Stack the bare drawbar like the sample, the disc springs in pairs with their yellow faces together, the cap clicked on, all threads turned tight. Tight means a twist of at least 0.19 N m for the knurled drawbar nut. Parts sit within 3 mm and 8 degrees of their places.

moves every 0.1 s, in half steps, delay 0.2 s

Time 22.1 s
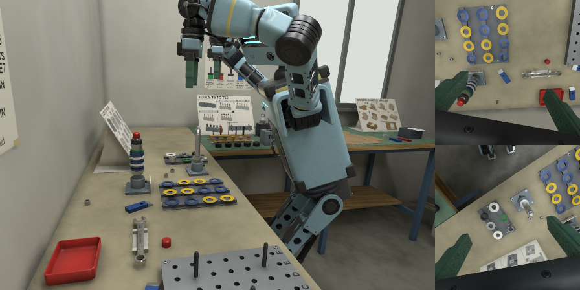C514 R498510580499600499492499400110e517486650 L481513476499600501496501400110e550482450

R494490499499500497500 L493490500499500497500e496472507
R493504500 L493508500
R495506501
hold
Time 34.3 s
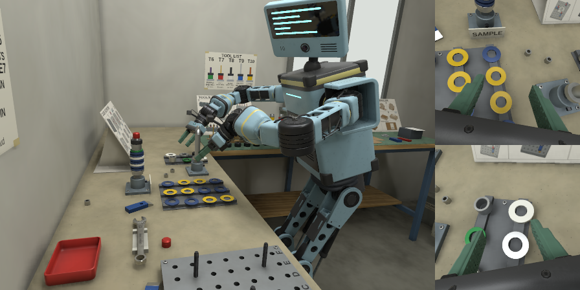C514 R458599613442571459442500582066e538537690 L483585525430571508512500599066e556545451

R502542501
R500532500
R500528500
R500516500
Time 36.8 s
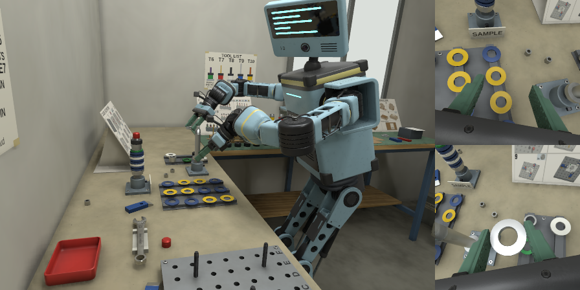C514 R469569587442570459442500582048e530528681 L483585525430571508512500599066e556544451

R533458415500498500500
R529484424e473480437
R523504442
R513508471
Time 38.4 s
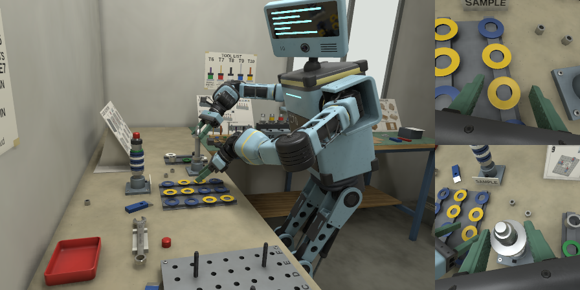C514 R477577563442571459442500581048e520529661 L484609526430571507510500599066e557556455

R500574500 L500504500500500500469
R500546500
R500522500500500500516
R500508500
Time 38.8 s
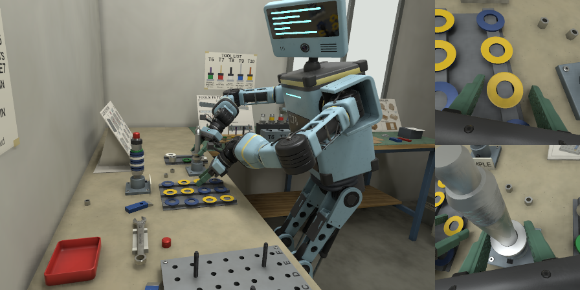C514 R477596563442571459441500581048e521541660 L484612526430571507511500599058e558559455

hold
hold
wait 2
R518496513500502500500 L500478500
R534494530500504500500 L499454502
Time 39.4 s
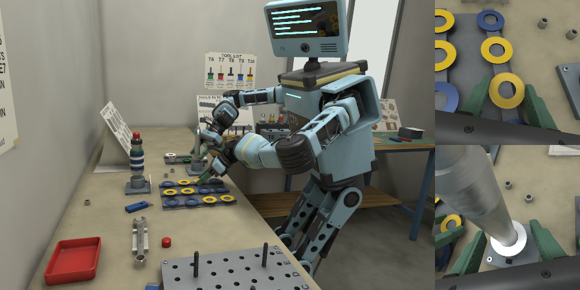C514 R477597563442571459441500581064e521543660 L484612526430571507511500599048e558559455

R544494552500506500500 L497432510
R544500571500508500505 L496418519
R528506585500508500500 L495410527
R508512591500508500500 L494410534
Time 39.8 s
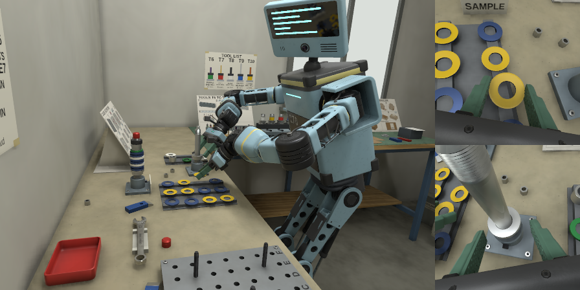C514 R482596567442570460443500582064e523543666 L484605526430571507510500599048e557555455

R490520594501508498500 L493412538
R479524590501508498500 L493412538
R472524574500508500500e534492544 L493412538
R473520554500508500500 L492414540
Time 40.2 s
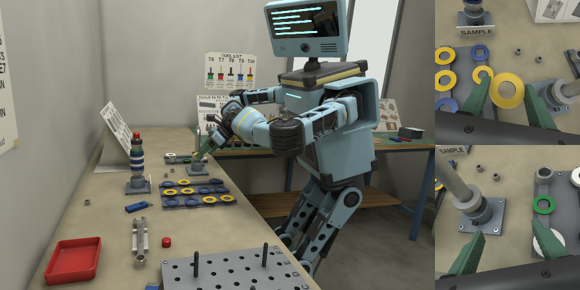C514 R487598586439570464448500586069e532543682 L483586533430571507511500599048e550546458

R484510527 L492418549
R495506509500502500500 L491428558
L489448573
L488470582
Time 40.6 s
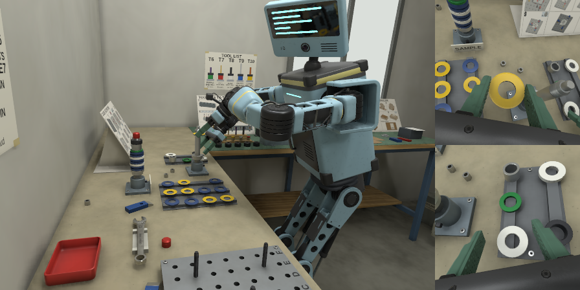C514 R481603601438571467453500588069e538542689 L481564543430571507511500599048e543536466

L489492573
L492506556
L496508530
L499502509502500501500
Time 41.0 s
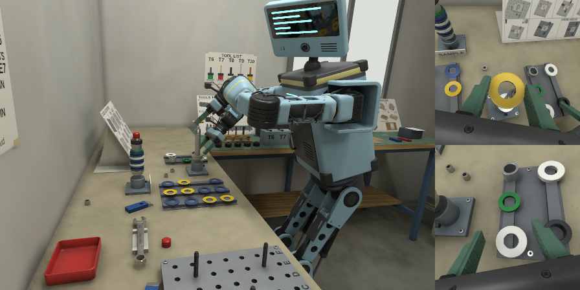C514 R481603601437571467454500589069e538542689 L479557558430571507511500599048e536532482

hold
hold
L503524499
L504546498
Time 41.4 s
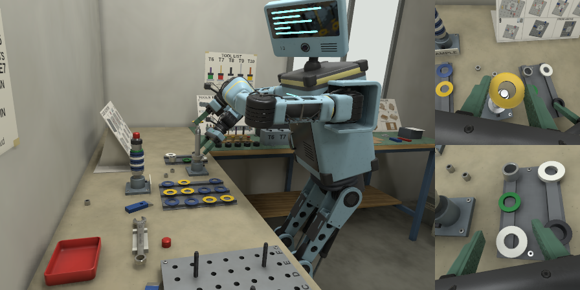C514 R481603601437571467454500589069e538542689 L478558563430571508511500599048e534532485

L504540498
L501520498
L501514498
L500516500
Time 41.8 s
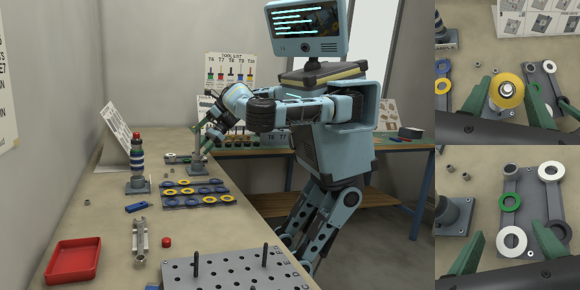C514 R481603601437571467454500589069e538542689 L479565563430571508511500599048e535536484

L500524500
L500532500
L500540500
L500544500
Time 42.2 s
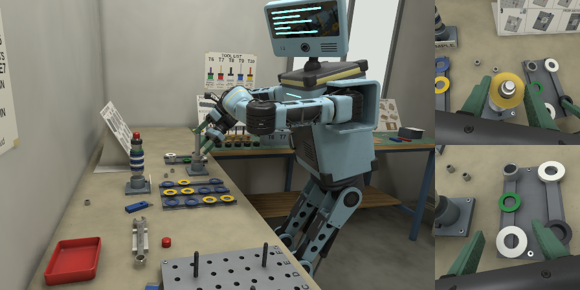C514 R481603601437571467454500589069e538542689 L479568563430571508511500599047e535538484

L500546500
L502546501
L503546499
L501546498
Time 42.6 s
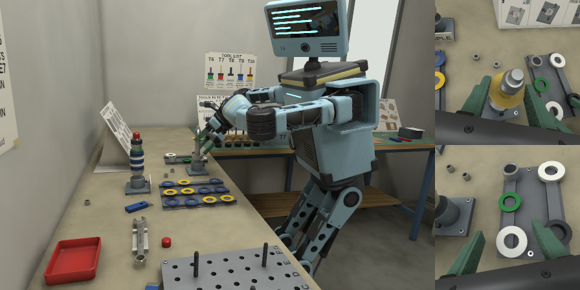C514 R481603601437571467454500589069e538542689 L479577563430571507511500599047e536543484

L501546498
L502544501
L502532501
L503518499500500500517
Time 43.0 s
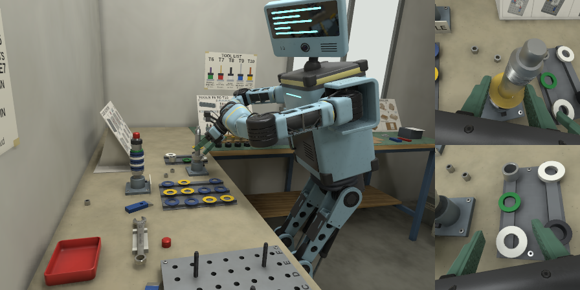C514 R481603601437571467454500589069e538542689 L479588563429570508511500599047e537549484

hold
hold
hold
hold
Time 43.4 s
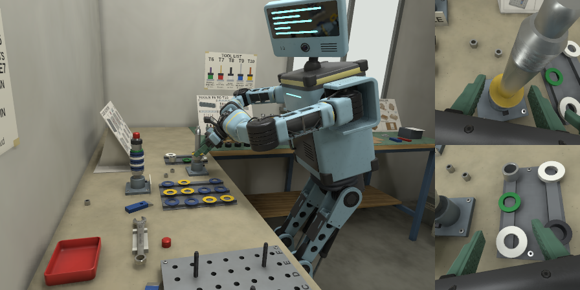C514 R481603601437571467454500589069e538542689 L479593563429570508510500599064e538551484

hold
L519496495
L540494487
L552498464e514494457
L553504439
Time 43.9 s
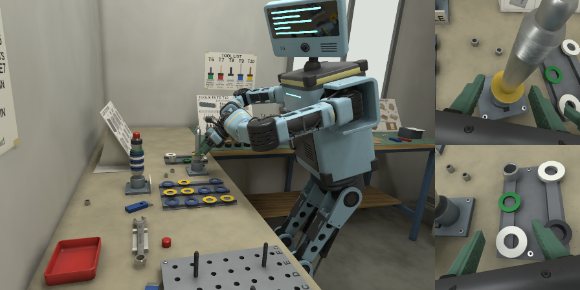C514 R481603601437571467454500589069e538542689 L482592562429570508511500599064e538551484

L539510419
L527518409
L525524408
L528530414
